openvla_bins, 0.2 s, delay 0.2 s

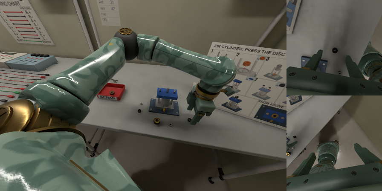R 398 79 108, 0 72 69, 75 46 -48, 110. L 213 84 420, -1 72 69, -18 68 -71, 66. Base. Head 42 44. Camera 395, 0 -72 -69

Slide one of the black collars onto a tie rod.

128 128 128 128 128 128 255 128 128 128 128 128 128 152 128 128 128 128 128
